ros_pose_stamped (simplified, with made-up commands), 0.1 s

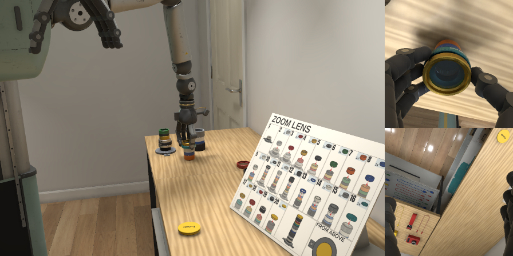R 515 45 1348, 0 0 -100, 0 100 0, 126, tips 0 -75 145, 23 74 147, 0 74 147, -23 74 147. L 29 682 919, -1 -1 -100, 96 -29 0, 51, tips 0 32 145, 23 -29 146, 0 -36 147, -23 -27 146. Base. Camera 1231 -270 1363, -75 61 -24, 64 77 -5
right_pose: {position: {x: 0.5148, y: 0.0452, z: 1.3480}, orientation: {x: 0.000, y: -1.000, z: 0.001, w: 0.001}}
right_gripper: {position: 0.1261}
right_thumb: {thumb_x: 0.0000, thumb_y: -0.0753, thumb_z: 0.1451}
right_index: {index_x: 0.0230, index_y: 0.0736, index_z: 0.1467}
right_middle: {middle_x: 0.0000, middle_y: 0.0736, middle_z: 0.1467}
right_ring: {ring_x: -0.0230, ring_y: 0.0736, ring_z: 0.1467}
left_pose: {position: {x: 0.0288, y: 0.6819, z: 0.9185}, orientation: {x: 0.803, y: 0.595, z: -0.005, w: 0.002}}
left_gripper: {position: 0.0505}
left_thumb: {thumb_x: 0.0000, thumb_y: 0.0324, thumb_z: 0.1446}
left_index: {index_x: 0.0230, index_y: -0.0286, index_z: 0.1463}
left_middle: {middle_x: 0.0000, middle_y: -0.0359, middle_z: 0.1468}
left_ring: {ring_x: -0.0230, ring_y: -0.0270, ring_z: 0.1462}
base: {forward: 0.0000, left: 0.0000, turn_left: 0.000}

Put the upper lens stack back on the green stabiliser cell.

right_pose: {position: {x: 0.5147, y: 0.0450, z: 1.3480}, orientation: {x: 0.000, y: -1.000, z: 0.001, w: 0.001}}
left_pose: {position: {x: 0.0288, y: 0.6818, z: 0.9188}, orientation: {x: 0.803, y: 0.595, z: -0.005, w: 0.002}}
left_gripper: {position: 0.0347}
left_thumb: {thumb_x: 0.0000, thumb_y: 0.0050, thumb_z: 0.1354}
left_index: {index_x: 0.0230, index_y: -0.0144, index_z: 0.1432}
left_middle: {middle_x: 0.0000, middle_y: -0.0168, middle_z: 0.1427}
left_ring: {ring_x: -0.0230, ring_y: -0.0145, ring_z: 0.1430}
base: {forward: 0.0001, left: 0.0000, turn_left: 0.000}
